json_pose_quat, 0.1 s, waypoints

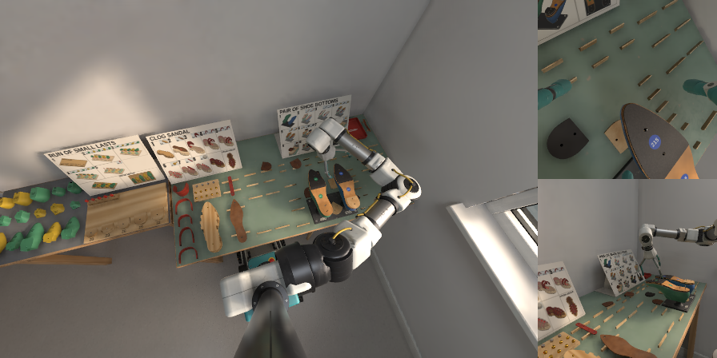R 443 -504 942, -3 -52 -86, -92 -33 23, 147, tips 0 -80 200, 69 40 200, -69 40 200. Base. Camera 53 -29 1879, 39 -11 -91, -29 -96 -1
{"arm": {"position": [0.443, -0.504, 0.942], "rotation": [0.232, 0.804, -0.531, 0.134], "gripper": 0.147, "thumb": [0.000, -0.080, 0.200], "index": [0.069, 0.040, 0.200], "middle": [-0.069, 0.040, 0.200]}, "base": [0.000, 0.000, 0.000]}

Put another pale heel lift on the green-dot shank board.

{"arm": {"position": [0.465, -0.525, 0.889], "rotation": [0.262, 0.762, -0.565, 0.178]}}
